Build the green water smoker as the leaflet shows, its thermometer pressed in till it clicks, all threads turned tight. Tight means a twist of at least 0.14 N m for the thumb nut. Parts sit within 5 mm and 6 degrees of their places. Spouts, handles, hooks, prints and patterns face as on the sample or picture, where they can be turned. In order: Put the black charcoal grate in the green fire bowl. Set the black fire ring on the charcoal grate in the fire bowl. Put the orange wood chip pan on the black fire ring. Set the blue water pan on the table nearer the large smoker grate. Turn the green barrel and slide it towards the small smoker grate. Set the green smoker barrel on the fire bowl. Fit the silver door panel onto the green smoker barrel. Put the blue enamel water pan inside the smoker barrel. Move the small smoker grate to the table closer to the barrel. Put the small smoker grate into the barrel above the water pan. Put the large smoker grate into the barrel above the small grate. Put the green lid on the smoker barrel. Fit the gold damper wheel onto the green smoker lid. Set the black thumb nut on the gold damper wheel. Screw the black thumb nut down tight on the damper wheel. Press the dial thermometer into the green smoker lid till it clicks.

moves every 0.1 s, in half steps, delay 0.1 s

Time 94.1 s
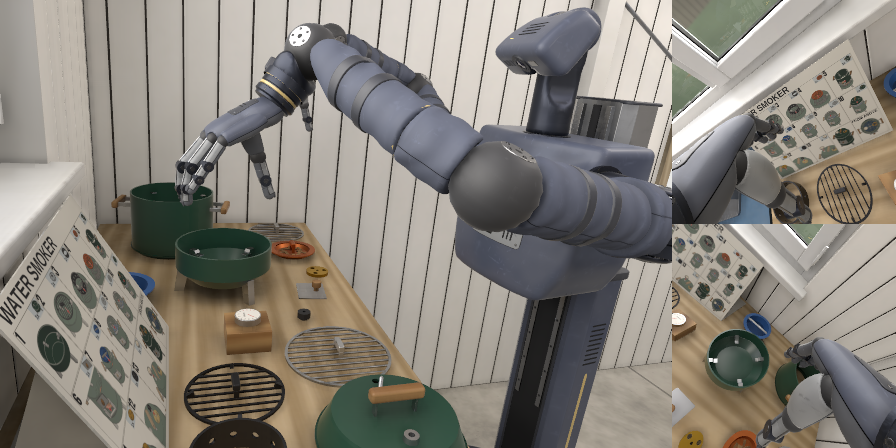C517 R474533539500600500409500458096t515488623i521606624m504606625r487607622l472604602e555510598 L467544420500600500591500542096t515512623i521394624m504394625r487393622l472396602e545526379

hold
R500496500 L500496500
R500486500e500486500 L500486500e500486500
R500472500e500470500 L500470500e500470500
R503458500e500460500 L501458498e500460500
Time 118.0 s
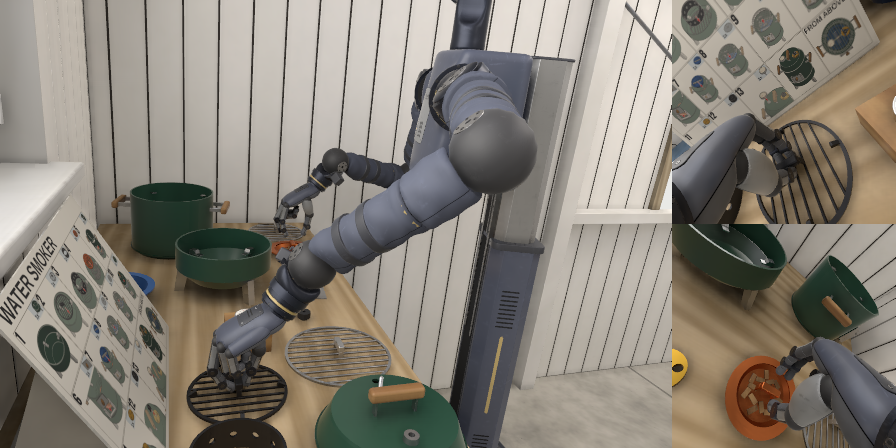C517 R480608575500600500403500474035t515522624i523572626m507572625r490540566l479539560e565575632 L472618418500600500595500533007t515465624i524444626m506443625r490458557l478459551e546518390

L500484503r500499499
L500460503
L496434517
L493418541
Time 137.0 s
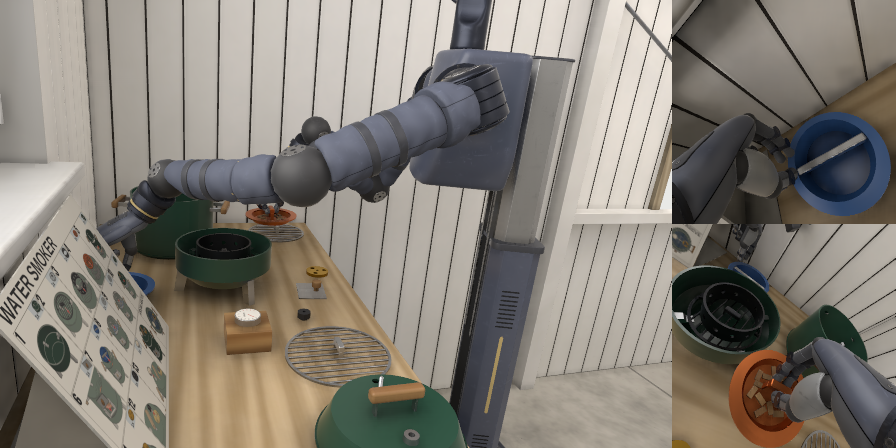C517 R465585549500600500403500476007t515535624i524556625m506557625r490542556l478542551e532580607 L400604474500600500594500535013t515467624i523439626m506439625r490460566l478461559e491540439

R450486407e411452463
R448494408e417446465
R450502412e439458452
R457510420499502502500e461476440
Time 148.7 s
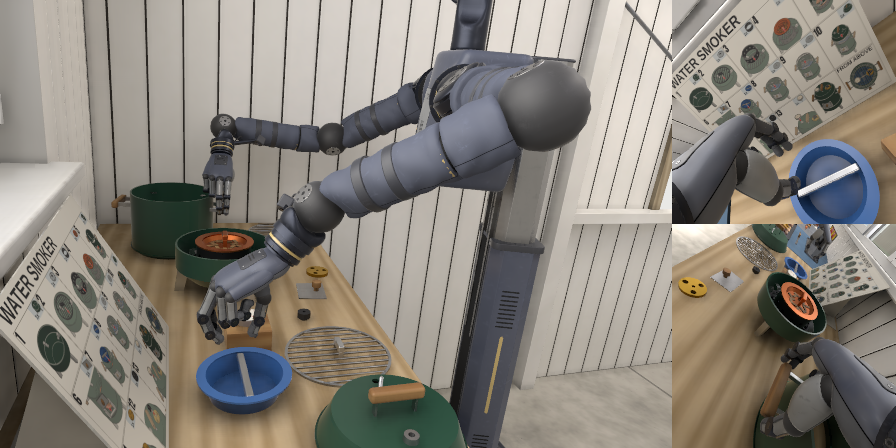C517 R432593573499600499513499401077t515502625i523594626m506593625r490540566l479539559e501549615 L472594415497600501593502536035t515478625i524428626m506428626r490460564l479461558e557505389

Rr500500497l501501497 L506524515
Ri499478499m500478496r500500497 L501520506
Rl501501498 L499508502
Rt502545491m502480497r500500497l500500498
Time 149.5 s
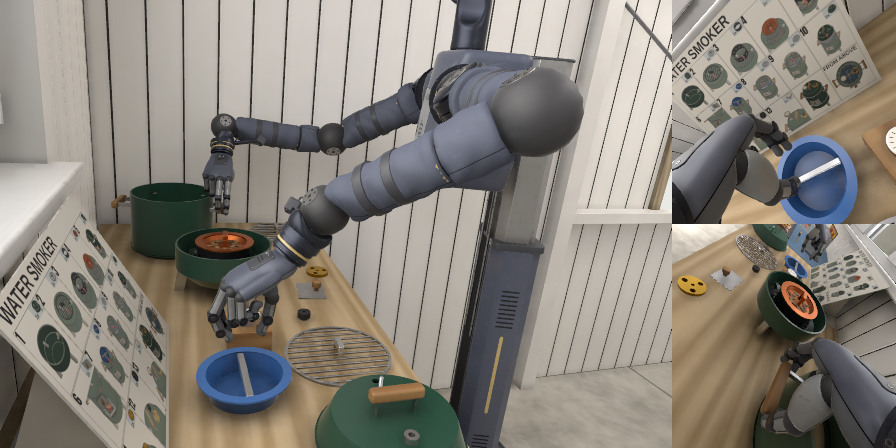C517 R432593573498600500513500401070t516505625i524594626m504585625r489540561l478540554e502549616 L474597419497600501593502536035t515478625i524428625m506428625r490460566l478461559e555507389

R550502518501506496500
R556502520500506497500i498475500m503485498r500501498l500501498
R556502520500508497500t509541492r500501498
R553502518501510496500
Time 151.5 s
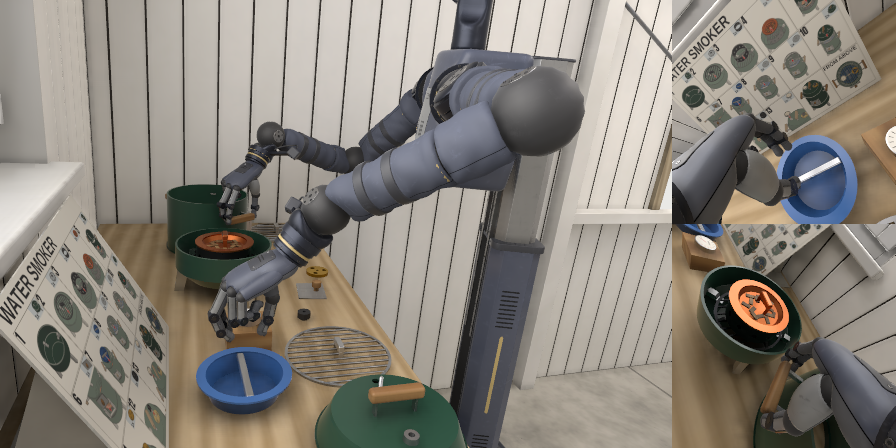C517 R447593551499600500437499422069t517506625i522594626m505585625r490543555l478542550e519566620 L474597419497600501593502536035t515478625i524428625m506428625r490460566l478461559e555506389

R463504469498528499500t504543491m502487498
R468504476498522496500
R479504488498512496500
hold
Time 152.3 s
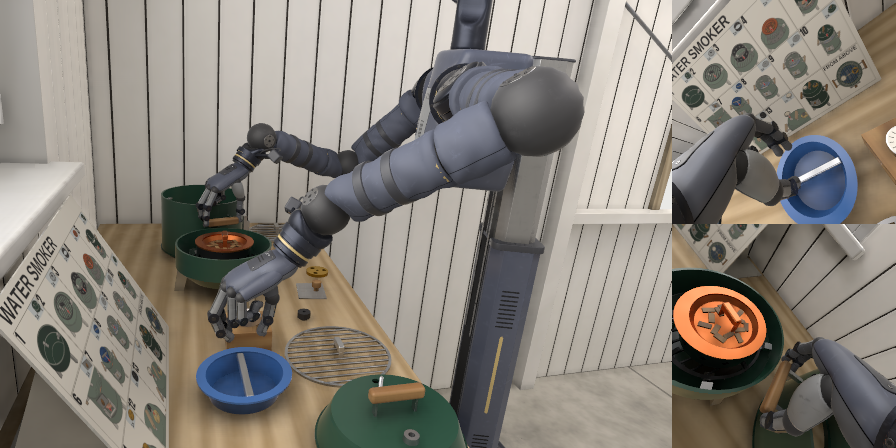C517 R438593543498600501421499438069t518506625i522595625m505585625r490543555l478542550e514567610 L474597419497600501593502536035t515478625i524428625m506428625r490460566l478461559e555506389

R500502503t500499500i499500500m500501500r500500499 L481494549500498500500t500520500i500480500m500480500
Rt500498500i500502500m500502500r500500499 L470490577501496498500t500525500i500476500m500476500
R500498503t500497500i500503500m501503500r500501500 L465486596501496498500t500522498i500479499m500478500
R502478501t500497500i500504500m501505500r500500501 L463484604498496499500e420562522
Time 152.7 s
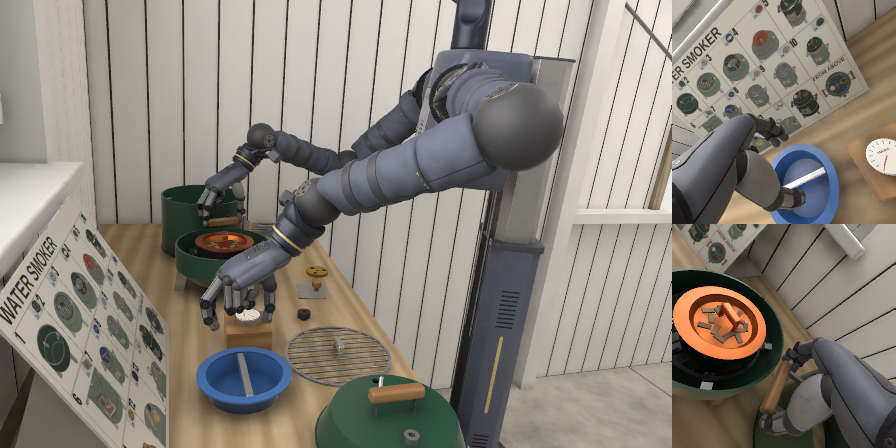C517 R438593543499600500421500438074t517503625i522597625m504587625r490543554l478542550e514567610 L469595432498600502593501537086t515503625i524402626m506403626r490460566l478461559e546516390

R497454503t499488499i501508499m502517500r500499504l501498503 L463484604498496499500e411562533
R487432515502500501500t499486498m502523499r500498507l500499503 L465484606500496500500e409558542
R475426534505500504500t499490498m502515499r500499505l500499504 L468486605500496500500e408558552
R459440557506500505500t499496499m501504499r500499506 L466484604500496500500e407552563
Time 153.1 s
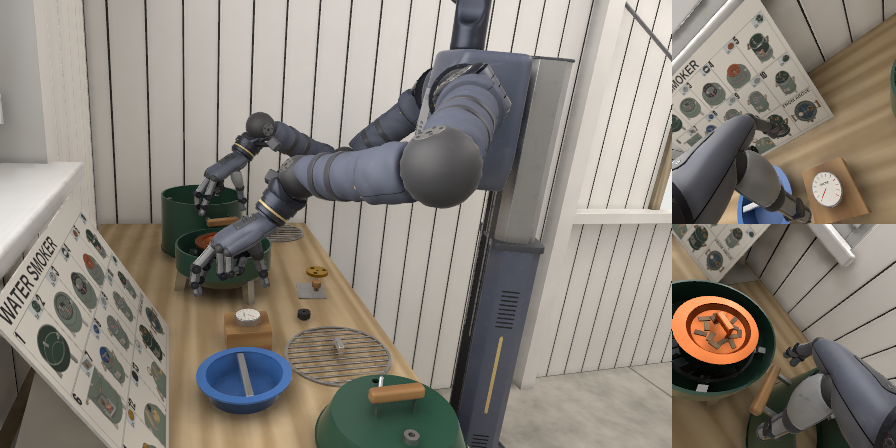C517 R437585545499600501421500438096t516491624i523605624m505604626r490541559l478541553e511564611 L462592452498600501592501540096t515512623i524394624m506394625r490460566l478461559e531526396

R446460572506500505500i501500500m500498500r500499505l501498504 L468484605498496499500
R441474581506500505500r500499503 L466482607498496499500
R441484584506498505500r500500502l501499503 L468482608500496500500
R441492584506500505500m500499500 L470484605500496500500e422526591
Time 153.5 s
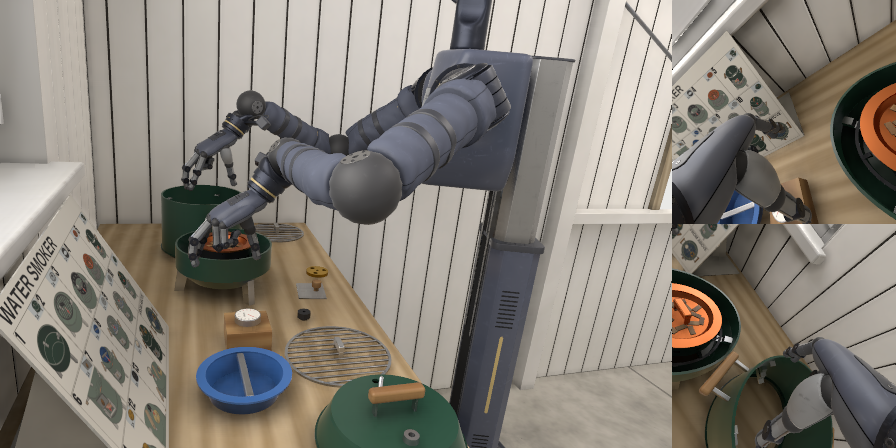C517 R426575559495600505421500438096t516487623i524606624m506607625r490540565l478539557e506556615 L455589475499600500590501543096t515512623i524394624m506394625r490460566l478461559e511537411

R441496584506500505500l500500502 L470484605500496500500e428516596
R443502582508500506500 L472484606500496500500e436514603
R444508584508500506500 L474484608500494500500e445510605
R447520583506500505500 L476486607500494500500e452506608
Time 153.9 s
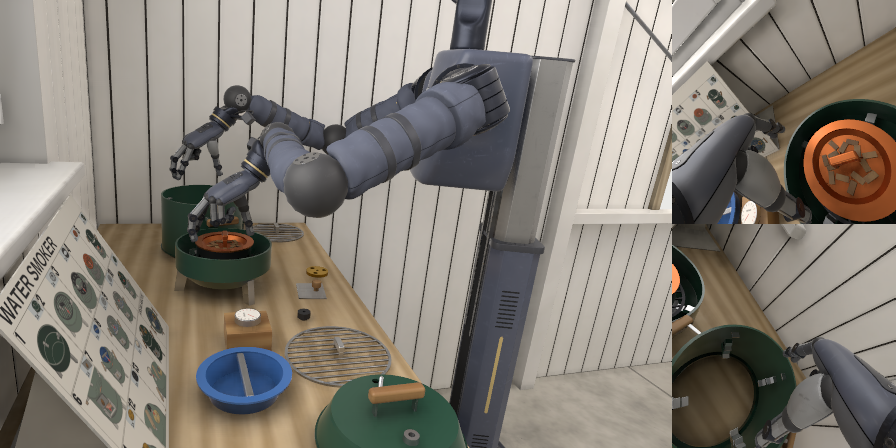C517 R413574577492599510422500438096t516487623i524605624m506607625r490540566l478539560e503550619 L448585498499600500589501546096t515512623i524394624m506394625r490460566l478461559e495542432

R450530580506500505500 L478488609500494500500e461502610
R459544565506500505500 L478494609500494500500e470500612
R470550546506500505500 L482502607500494500500e480498613
R484548526 L485512597500494500500e490500603
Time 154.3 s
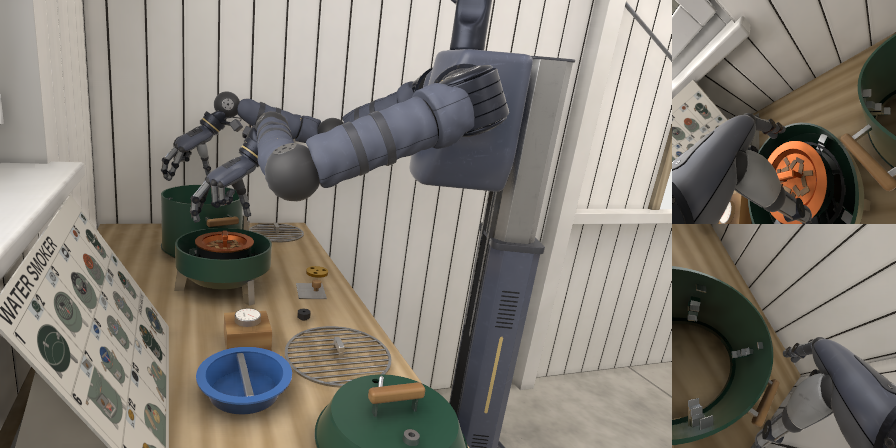C517 R402580594489598514422500438096t516487623i524605624m506607625r490540566l478539560e501546619 L442583522500600500587500550096t515512623i524394624m506394625r490460566l478461559e486542457

R494538511 L487520585500496500500e499502590
R499522502 L489524564e502502569
L493520541502498501500
L496512517
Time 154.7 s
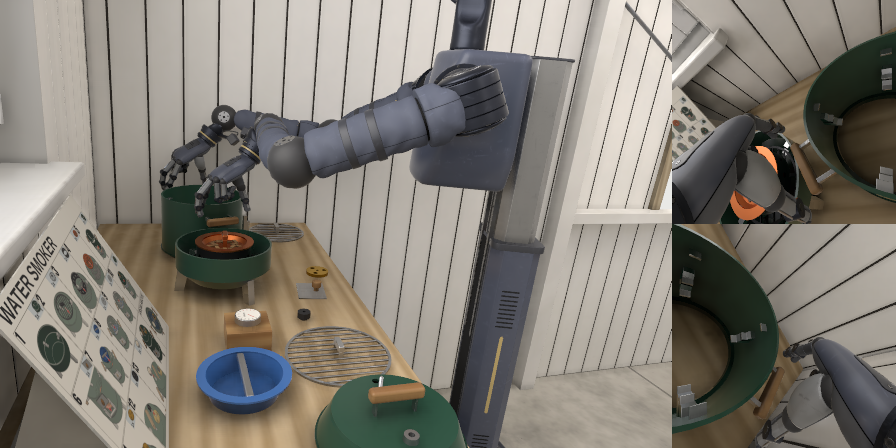C517 R399588598487598516422500438096t516487623i524605624m506607625r490540566l478539560e501547617 L439587540500600499585500553096t515512623i524394624m506394625r490460566l478461559e485542477

hold
L500500500
hold
hold
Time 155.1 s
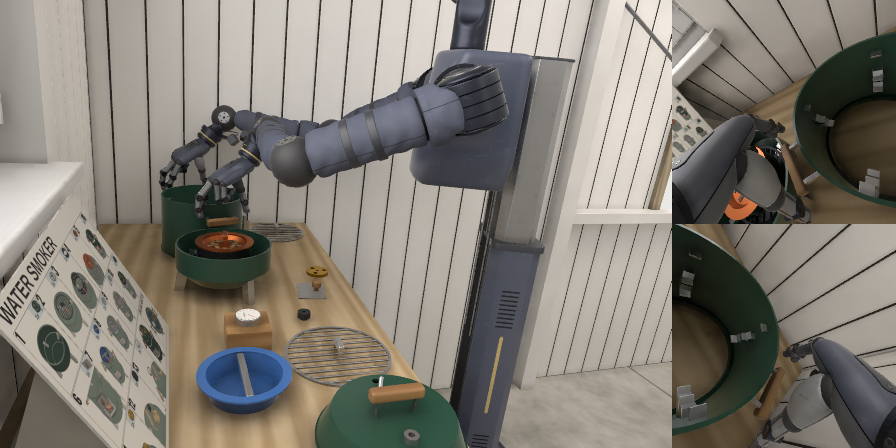C517 R399588598487598516422500438096t516487623i524605624m506607625r490540566l478539560e501547617 L438588543500600500585500553096t515512623i524394624m506394625r490460566l478461559e485542479

hold
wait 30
R500502500t500501500i500499500m500498500 L500502500t500498501i500501500m500501500
R502512501t499505501i500495501m500494500 L501512498t500490501i500505501m500505500
R503522500t499507501i500495500 L501522498i500506501
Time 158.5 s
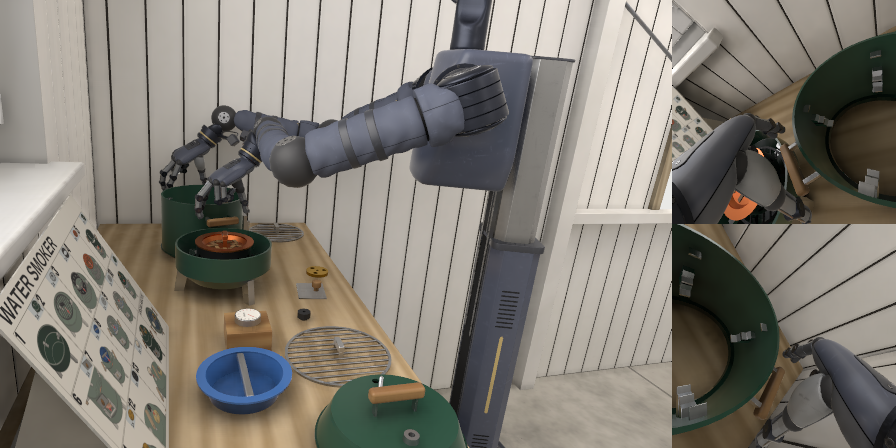C517 R399589598487598516422500438096t515488623i524603625m506605625r490540566l478539560e501547617 L438589543500600500585500553096t515511623i524396625m506394625r490460566l478461559e485543479

R500524500t500508501m500494500 L501524498i500507500m500505500
R500520500m500494501 L500520500t500495500i500505500m500505500
R500514500m500494500 L500512500t500493500i500505500m500505500
Rm500495500 L500504500t500493500i500506500m500505500
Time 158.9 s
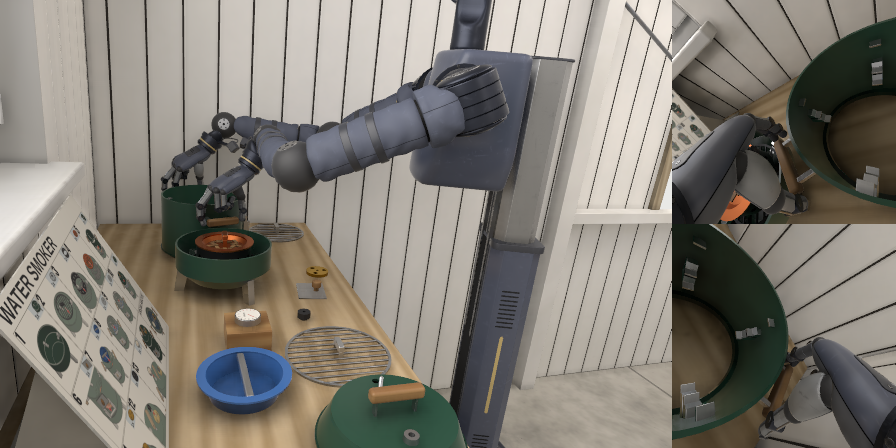C517 R400594598487598516422500438084t515497626i523595627m506597625r490540566l478539560e501548616 L438593543500600500585500553082t515500624i524404625m506401625r490460566l478461559e486545479

Rt500501499m500495500 Lt500494500m500505500
Rt500504500i500508498m500495500 Lt500499500i500505500m500505500
Rt500506500m501500500 Li500506500m500500501
Rt500505500m500501500 Li500506500m500499500
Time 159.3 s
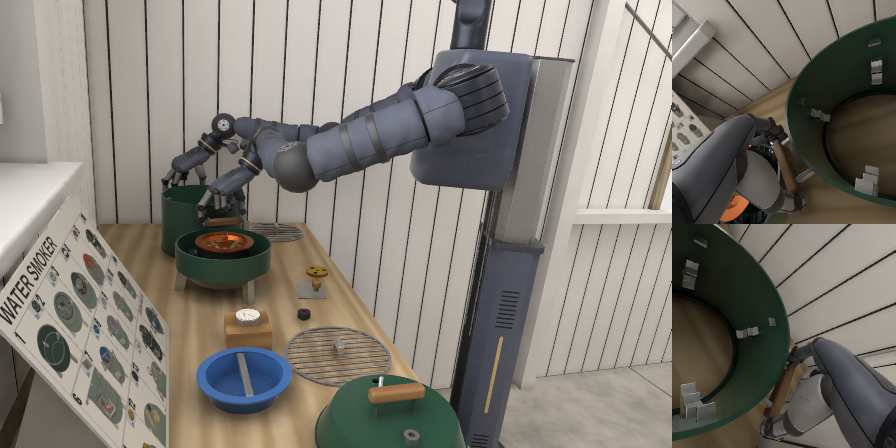C517 R399594598487598516422500438082t515500624i523601626m506593625r490540566l478539560e501548616 L438594543500600500585500553074t515498624i524412625m506405625r490460566l478461559e486545479

Rt500507501i500499500m500496500 Li500506500
Rt500523500i500489503m500486499r500500498l501501498 Lt501491501i499504501m500503500
R501498498t502539496i499481504m500478497r500500497 Lt501474499i499512500m500512500r500500498l501499498
Rt502543493i499481503m499476496r500500497l501500497 Lt503458493i498520498m500520498r500500497
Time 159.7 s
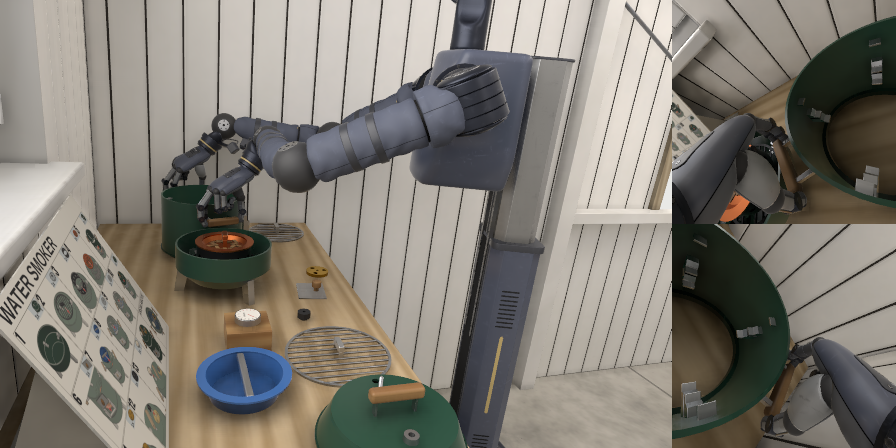C517 R400594598487598516422500438076t515504625i523596627m506593625r490540565l479539559e501548616 L438593543500600500585500553072t515496624i524414626m506405625r490460566l478461559e486545479

Rt503542492m499473495r500500497l500500497 Lt503454490i498523497m500522497l501500497
Rt503542492i498490501m500472495r500500497 Li498524497r500500497l500500498
Rr500500497l500500498 Lm499523497r500500497l500500498
Rr500500497l501501498 Lr500500497l500500498
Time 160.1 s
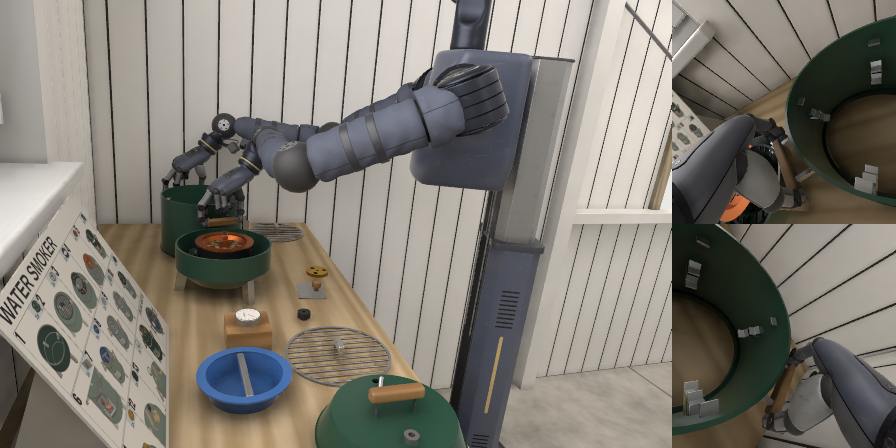C517 R400594598487598516422500438071t515506625i524589629m505594625r490540561l479540555e501549616 L438593543500600500585500553069t515494625i524414626m507405625r491460562l479460556e486545479

Lr500500497l500499498
Rr500501497l500501498
Lr500499497l500499498
L504502498
Rt504541492r499501499l500501498
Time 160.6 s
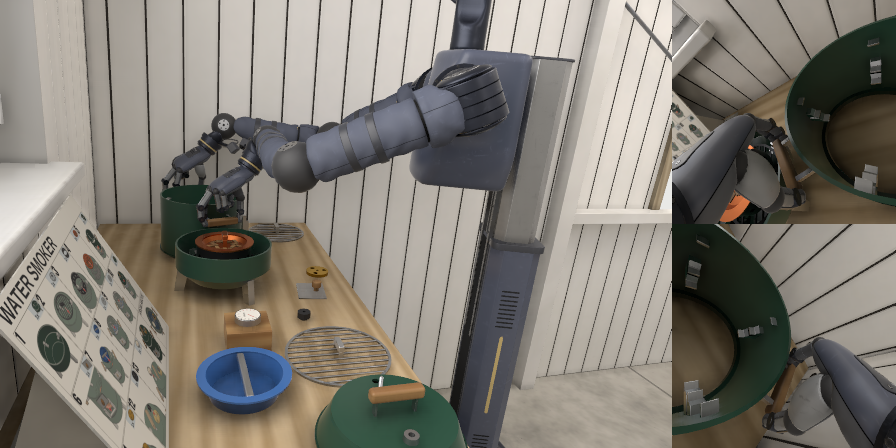C517 R400594598487598516422500437071t515506625i524589629m505594625r490541557l479541552e501548616 L438593543500600500585500553069t515494625i524414626m506405625r491459558l479459553e486545479

Lm500523497r499499499l500499498
R500498500
Rr500502499
R500484500 L503488497t502456490r500498499
R501462498 L503466497
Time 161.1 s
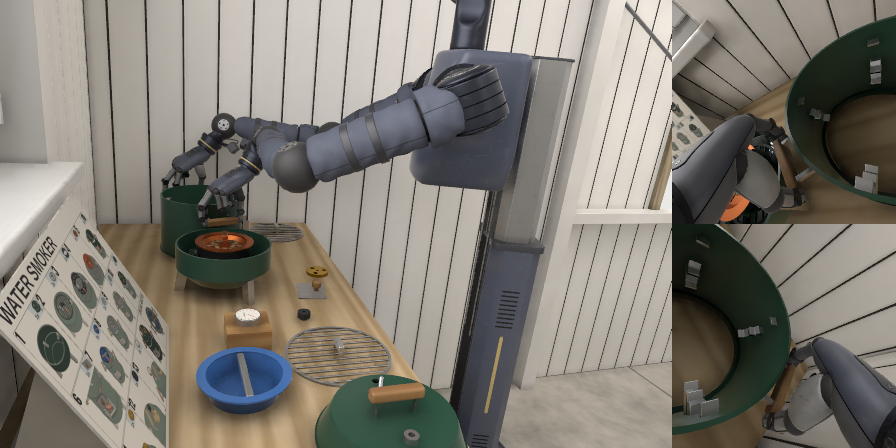C517 R400594598488598516422500437071t515506625i524589629m506594625r490543556l478542551e501548616 L439593543500600500585500553069t515494625i524414626m506406625r490458556l478458551e486545479

R503434497500504503500 L501436496
R506412492 L503416490500502500500e482462488
R513402485502504501500 L508404481500504500500e475444474
R518402476500506500500 L513406469500506500500e471424460
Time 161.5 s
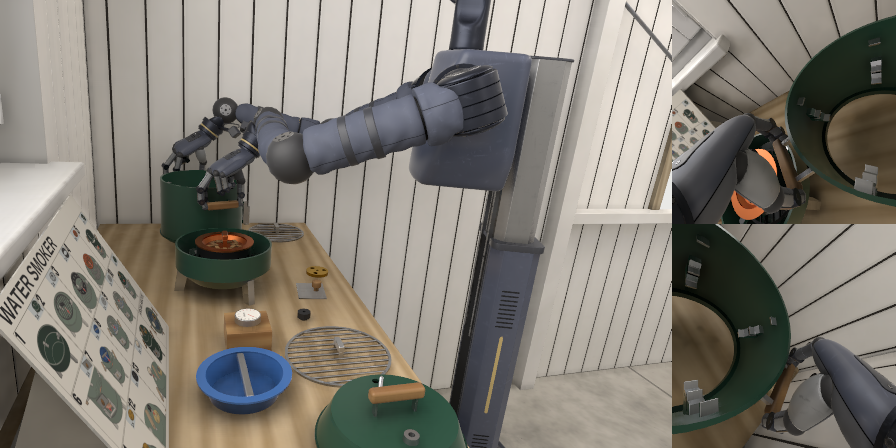C517 R400580597487598516421500438071t515506625i524589629m506594625r490543556l478542551e501546618 L439580541500600500585500553069t515494625i524414626m506406625r490457556l478458551e484541478

R525414463500508500500 L516416456500506500500e473414444
R529422452500508500500 L520426444500506500500e481412432
R537434442500508500500 L525436435500506500500e490414424
R542444436502510501500 L527448426498508499500e499412419
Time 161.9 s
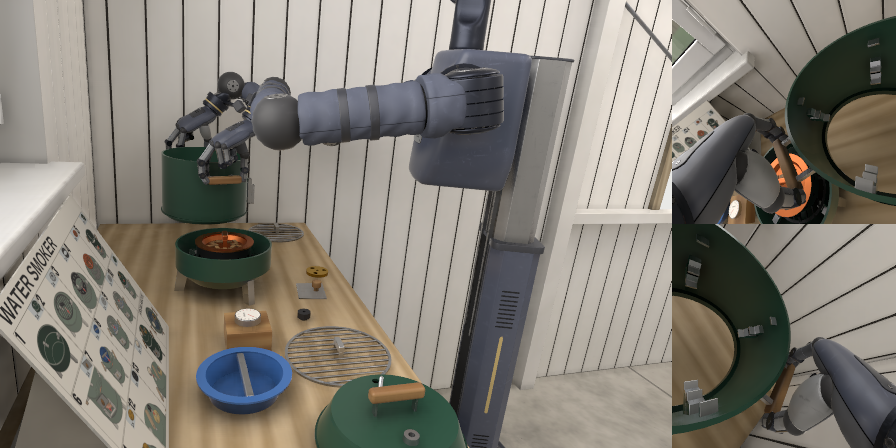C517 R406563588488598516419500441071t516506625i525589629m506594625r490543556l478542551e500543621 L442563531499600500587500549069t515494625i524414626m506406625r490457556l478458551e479523466

R547458430500512500500 L531460419498510499500e508414411
R548470426500512500500t504541492i496492500m500471495e495502491 L531470415500510497500e521432406
R551478423500512500500e495512481 L531480412500510497500e530464403
R551486423500514500500 L530490410498510499500e537488401
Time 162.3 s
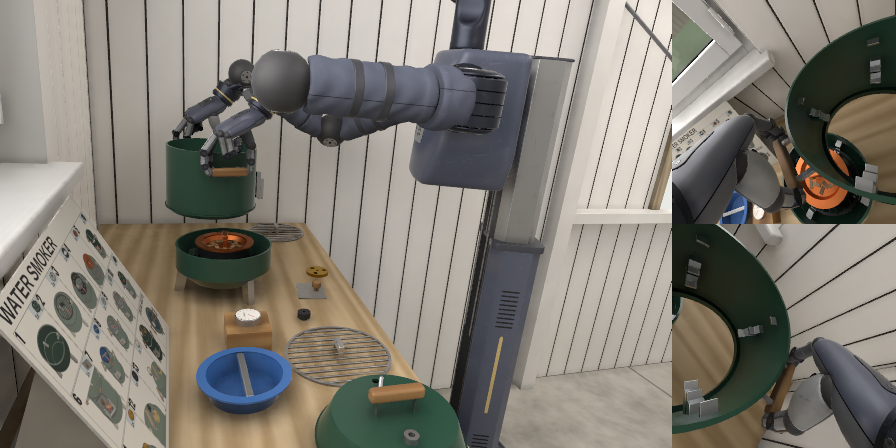C517 R416556573489598518415500447070t516506625i524589628m506594625r490543556l478542551e500543619 L449556514500600500590500543069t516494625i524414626m507406625r490457556l478458551e481506447

R552494424500516500500 L527496411500512500500e546496403
R555500424500516500500 L525502409500514500500e556502401
R555504426500520500500 L521504411498516499500e563504404
R554504431500522500500 L515504416500518500500e571508408
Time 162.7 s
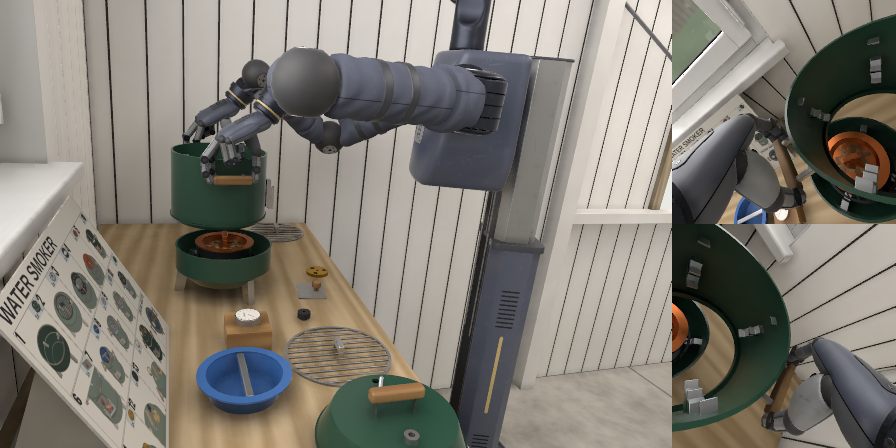C517 R428556557491598518411500455070t516506625i524589628m506594625r490543556l478542551e499548613 L454556494500600500594500534069t516494625i524414626m507406625r490457556l478458551e491505425

R548506441500520500500 L512506429500518500500t501456490e565518427
R536504457502516501500 L509506448500514500500e553516445
R522506474500512500500 L505506468e534508468
R509502492 Le513500487
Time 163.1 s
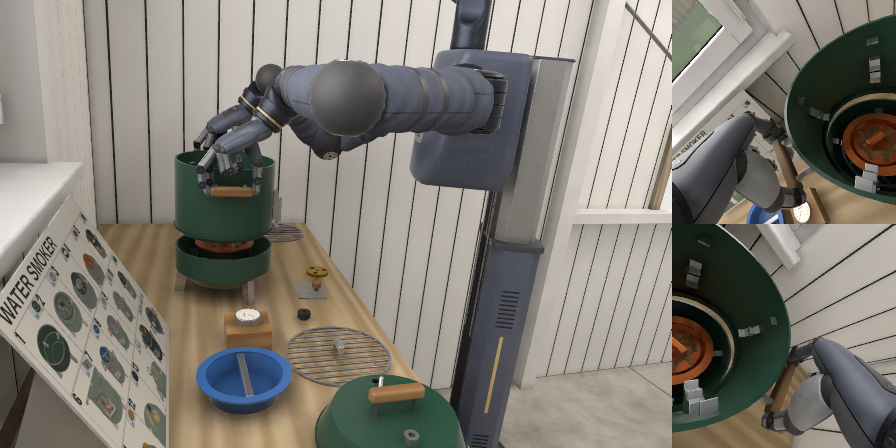C517 R437558545493598520406500465070t516506625i524589628m506594625r490543556l478542551e498551605 L457558480500600500597500523069t515494625i524414626m506406625r490457556l478458551e505508409

R502498501
hold
hold
R499510502 L503512500
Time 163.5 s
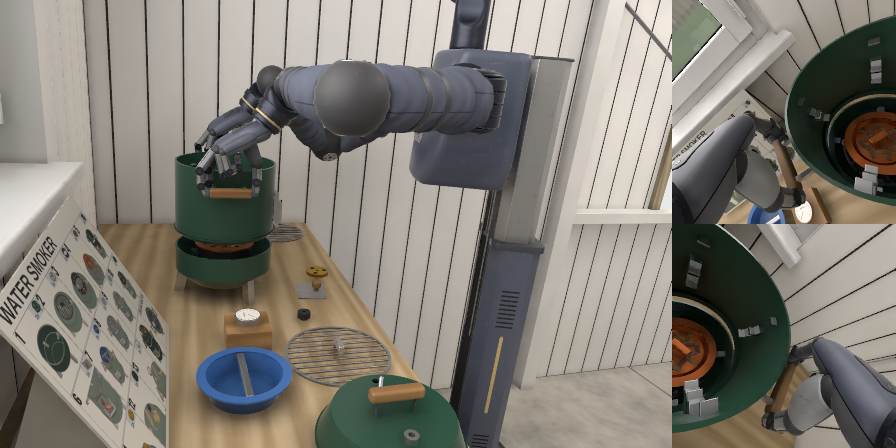C517 R438559545494598519406500466070t516506625i524589628m506594625r490543556l478542551e498551604 L456558480500600500597500523069t515494625i524414626m506405625r490457556l478458551e507508408

R499526502502502501500 L503528503
R499530504 L502530504498500499500
R499522504500502500500 L502522504
R500518503 L502518501
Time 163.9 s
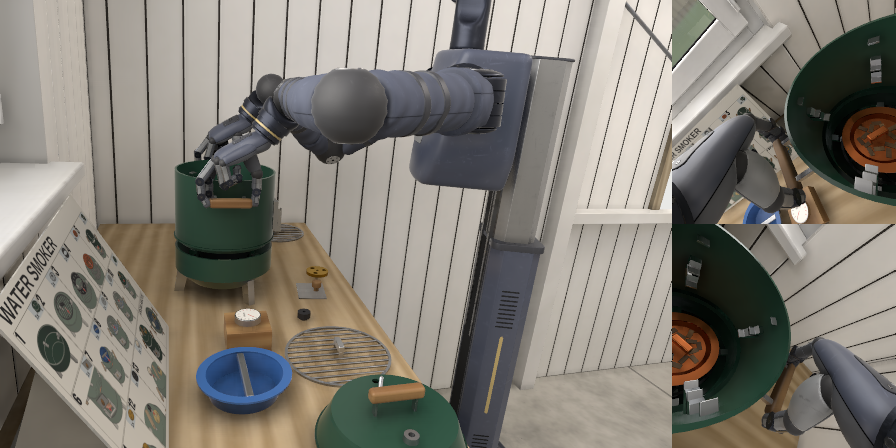C517 R437564545493598520406500466070t516506625i524589628m506594625r490543556l478542551e500553605 L456564480501600499597499523069t515494625i524414626m506405625r490457556l478458551e506510409

R502516501 L503518500
R502518501 L503518500
R500516500 L503514500
R500508503 L503508500
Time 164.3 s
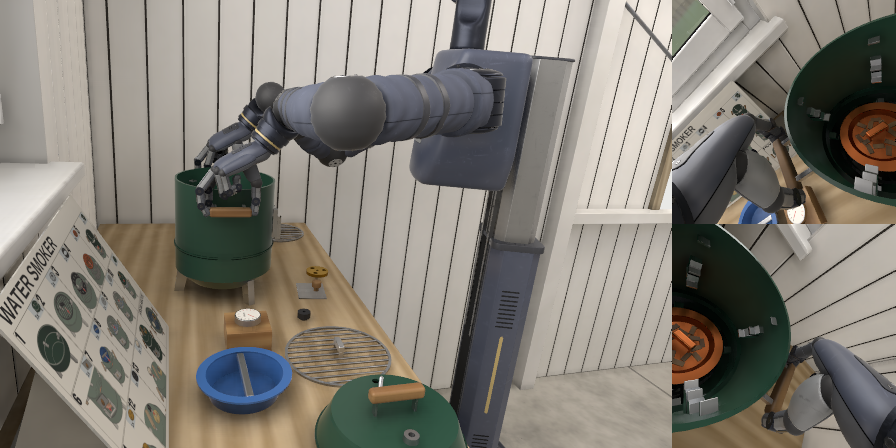C517 R438568545493598519406501466070t516506625i524589628m506594625r490543556l478542551e502556605 L456568480501600499597499523069t515494625i524414626m506405625r490457556l478458551e506513409

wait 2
L503502500
R499502502t502531496i497494501m501477498 L503504500500500500500t500466494i499518498m500517498
Rt501511500i499498500m501492500 Lt500488500i500506500m500506500
R500500500t500499500i500501500m500501500 L503502500t500501500i500499500m500499500
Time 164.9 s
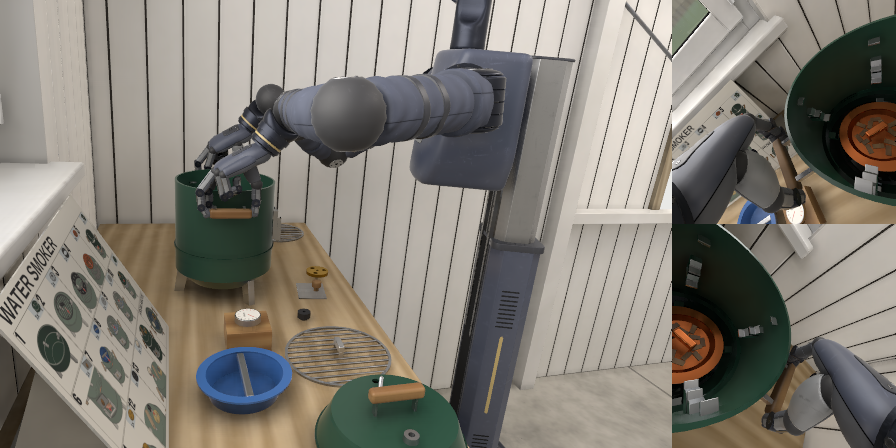C517 R438569545493598519406500466071t516506625i524589628m506594626r490543556l478542551e502556605 L456568480500600500597500523069t515494625i524414626m507405625r490457556l478458551e506513409

Rt500498500i500502500m500502500 Lt500502500i500498500m500498500
R499496502t500497500i499503500m500503500 L500498500t500503500i500497500m500497500
R500478503t501497500i499503499m500503500 L500480500t500503500i500496500m500496500
R502456504499500502500t500485498i499509498m500509500r500498504l500498504 L498456499t500513499i499487500m500491500r500502504l500502504e502476494
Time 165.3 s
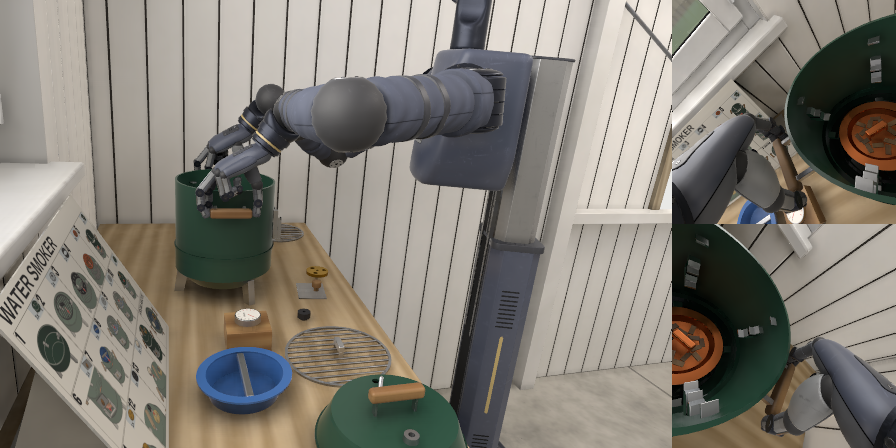C517 R437568545493598519406500466077t515502625i525591628m506598626r490543556l478542551e501555605 L457568480501600500597499523076t515498625i525410626m507402625r490457556l478458551e506512409

R503434515493496505500i498514496l500499503 L492436488t500516498i499482497l500501503e508466491
R506424534485490509500i499515495r500498506l501498505e498488512 L483422476t500511498i499487497r500502506l501502506e517464486
R507434560477484515500i500508497l500499503e531500569 L480416473i500497499r500500504l500501503
R509456580471480520500r500500504 L487422481i500499500r500500504l500500503
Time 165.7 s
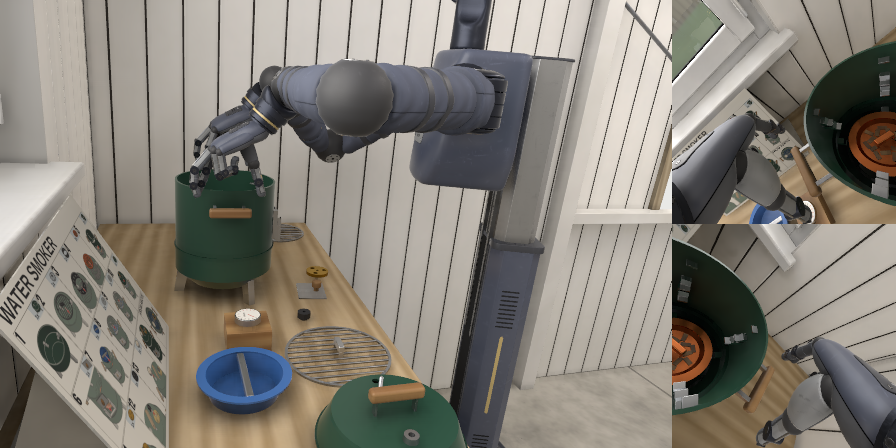C517 R438554550488599511408493462096t515488623i523602625m506606626r490541561l479540555e503553612 L454554476500600500597500523096t515513623i524394624m507394625r490459562l479460556e509505406

R507472586471480520500r500500502l500500502 L505452509l500500502
R503488578473480520500r500500502 L523488535t500499500r500500502
R500498560479484516500r500500502l501500502 L520514529r500500502l501500501
R500504541484490510500 L508526512l501500501
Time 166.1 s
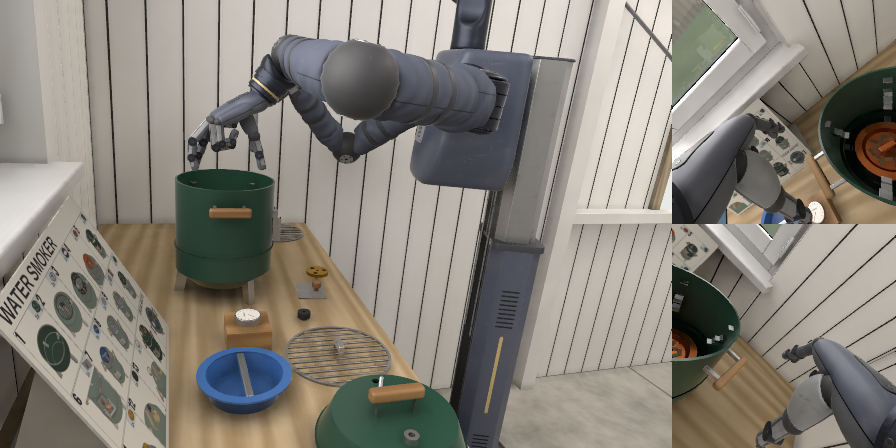C517 R438549565475596491416473453096t515488623i523602625m506606626r490541564l478539557e515556627 L456545479500600500597500523096t515513623i524394624m507394625r490459565l478461558e507503408

R499504520l500500502 L503520503r500501501
Rl500500501 L501508498
R500500500500500500500
hold
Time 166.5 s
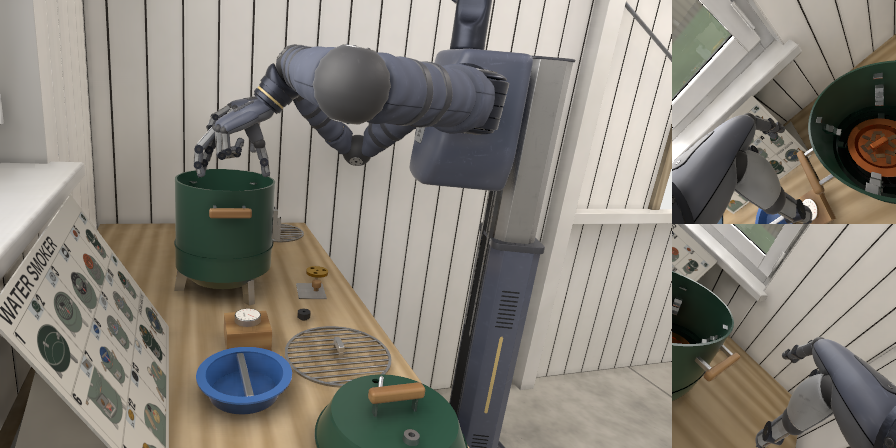C517 R438549570471594482419466452096t515488623i523602626m506606626r490541566l478539559e521558632 L457549480500600500597500523096t515512623i524394624m507394625r490460566l479461559e506504409

hold
hold
R498502499 L499500502
hold
R500502500
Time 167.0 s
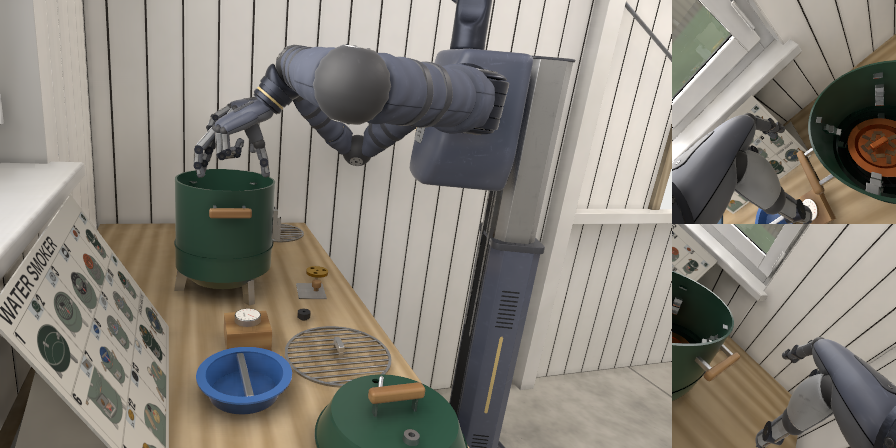C517 R438549570471594482419466452096t515488623i523602626m506606626r490541566l478539559e521558632 L457549480500600500597500523096t515512623i524394624m507394625r490460566l479461559e506504409

hold
hold
hold
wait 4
B496500505
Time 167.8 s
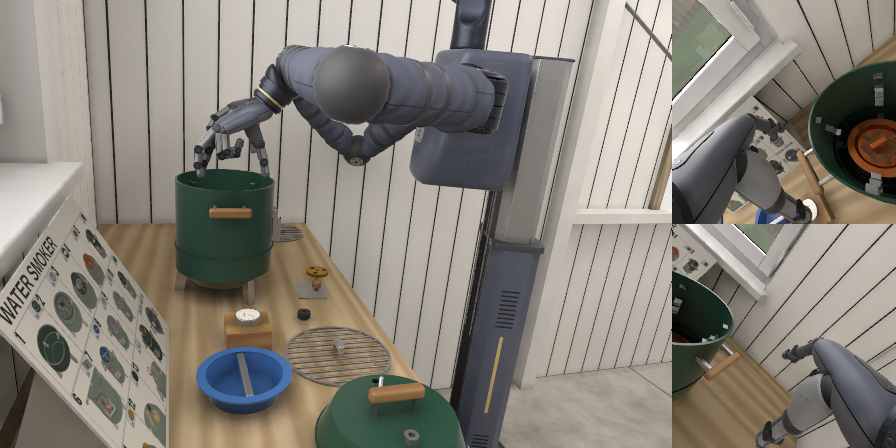C517 R438550570471594482419466452096t515488623i523602626m506606626r490541566l478539559e521558632 L456549480500600500597500523096t515512623i524394624m507394625r490460566l479461559e506504409

B486500519
L503498497 B474499536
R509494495 B467499547
B468499544
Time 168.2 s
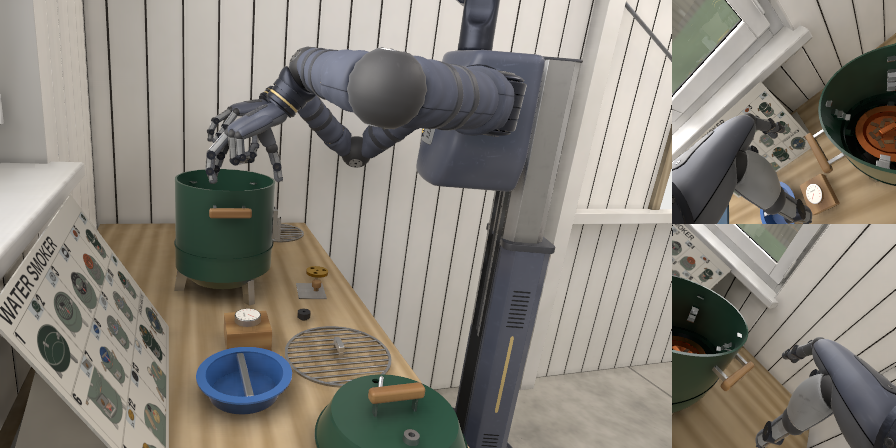C517 R442550560473594480423466446096t515488623i523602625m506606626r490541566l478539559e522558628 L467550471501600499595499530096t515512623i524394624m507394625r490460566l479461559e518504405

B478499531
hold
R486508507 L486506507
R488508505
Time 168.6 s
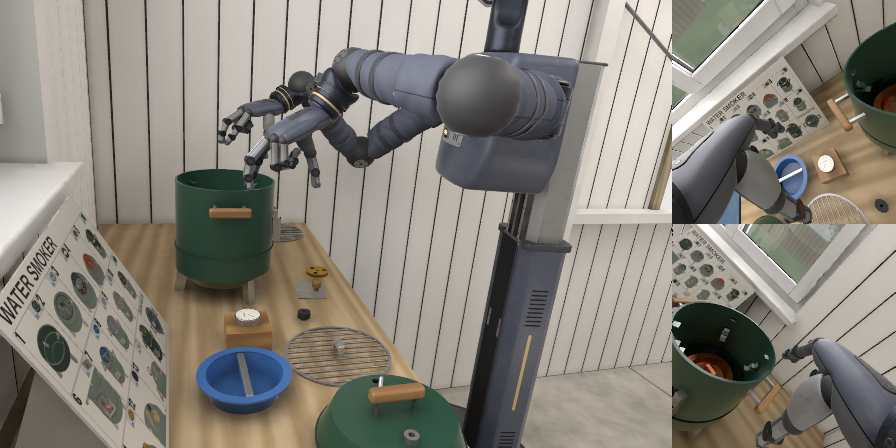C517 R449549548473594479428466440096t515488623i523602625m506606626r490541566l478539559e522558622 L481549462500600500593500537096t515512623i524394624m507394625r490460566l479461559e540504399

hold
hold
hold
L499500502
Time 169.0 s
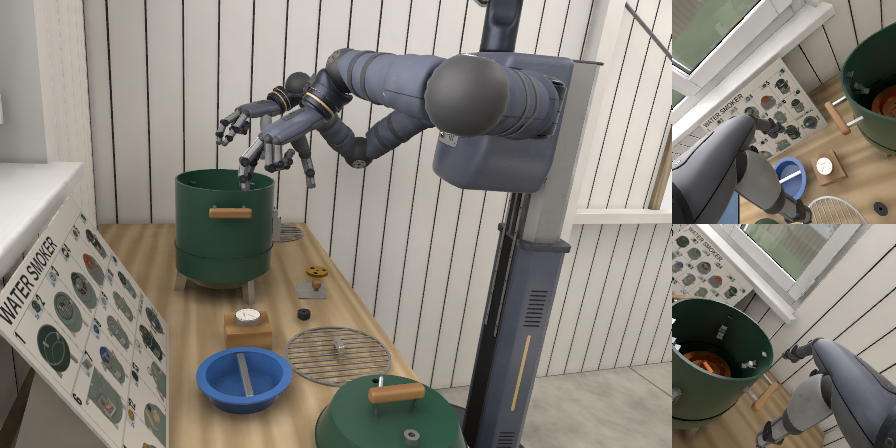C517 R449549549474594478427466440096t515488623i523602625m506606626r490541566l478539559e522558623 L480549463500600500593500537096t515512623i524394624m507394625r490460566l479461559e539504400

hold
hold
hold
hold
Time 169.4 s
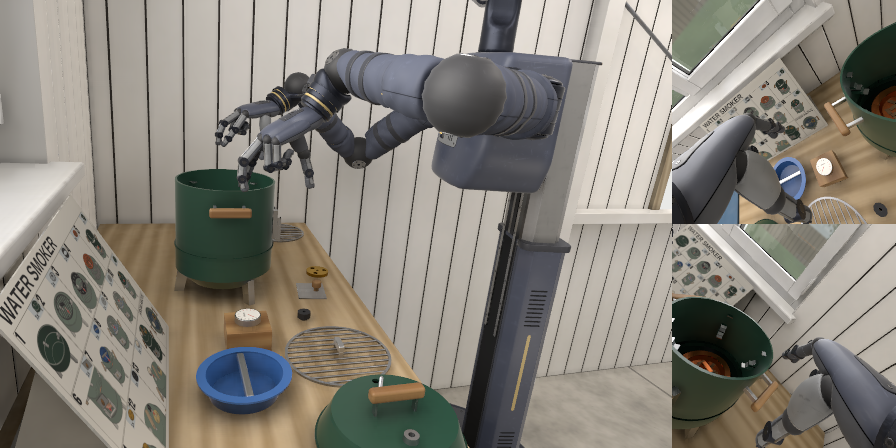C517 R448550549474594478427466440096t515488623i523602625m506606626r490541566l478539559e522558623 L479549463501600500593500537096t515512623i524394624m507394625r490460566l479461559e539504400

hold
hold
hold
hold
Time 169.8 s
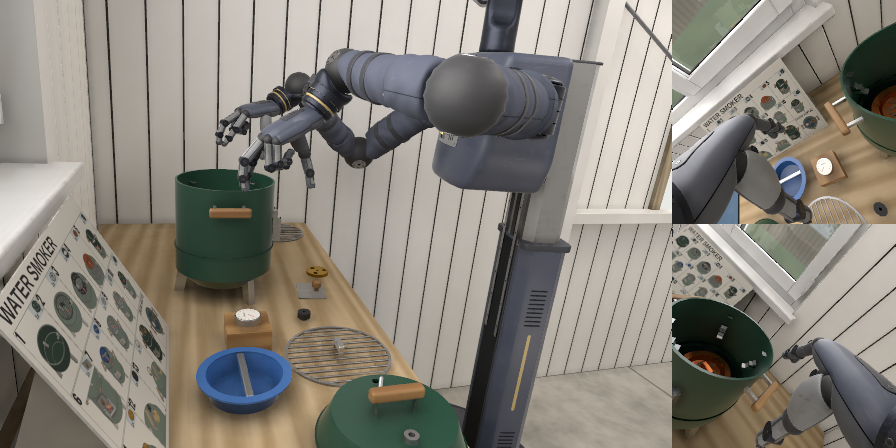C517 R448550549474594478427466440096t515488623i523602625m506606626r490541566l478539559e522558623 L479549463500600500593500537096t515512623i524394624m507394625r490460566l479461559e539504400

hold
hold
hold
hold
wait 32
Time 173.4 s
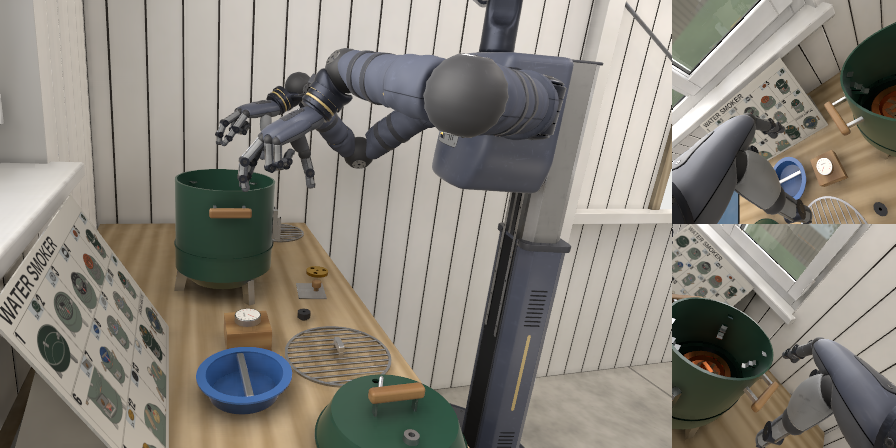C517 R448550549474594478427466440096t515488623i523604625m506606626r490541566l478539559e522558623 L479549463500600500593500537096t515512623i524394624m507394625r490460566l479461559e539504400

hold
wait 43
R504516517503504497500t500512502i500492501m500493500 L506516515500502500500t500486502i500511501m500508500
R508534538504510493500t500517502i500488501m500488500 L511534530500506500500t500481502i500515501m500512500
R513552560503512490500t500514501m500489500 L519552546500508500500t500484501i500513500m500512500
